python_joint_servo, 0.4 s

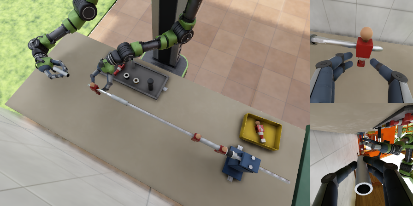R joints 30 34 46 -88 79 -10, 652 -281 126, 1 100 0, -100 1 0, 12, tips 0 -17 145, 12 12 146, -12 14 147. L joints -35 5 97 7 -27 98, 632 -81 99, 93 5 -36, 6 -100 2, 40, tips 0 29 145, 12 -29 147, -12 -27 147. Torso joints 574. Base. Camera 838 361 889, -31 -16 -94, -45 89 -1
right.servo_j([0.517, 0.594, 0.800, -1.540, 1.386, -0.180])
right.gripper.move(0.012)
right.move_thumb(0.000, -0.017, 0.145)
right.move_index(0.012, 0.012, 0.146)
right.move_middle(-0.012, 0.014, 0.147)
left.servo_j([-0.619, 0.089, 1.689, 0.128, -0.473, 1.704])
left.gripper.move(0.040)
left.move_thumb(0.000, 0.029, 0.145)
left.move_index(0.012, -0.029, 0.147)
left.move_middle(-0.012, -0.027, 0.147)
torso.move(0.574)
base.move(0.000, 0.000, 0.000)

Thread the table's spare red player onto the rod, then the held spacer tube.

right.servo_j([0.515, 0.592, 0.802, -1.540, 1.384, -0.179])
right.gripper.move(0.000)
right.move_thumb(0.000, -0.005, 0.140)
right.move_index(0.012, 0.003, 0.142)
right.move_middle(-0.012, 0.003, 0.142)
left.servo_j([-0.512, -0.039, 1.942, 0.166, -0.693, 1.692])
left.gripper.move(0.052)
left.move_thumb(0.000, 0.035, 0.145)
left.move_index(0.012, -0.034, 0.147)
left.move_middle(-0.012, -0.034, 0.147)
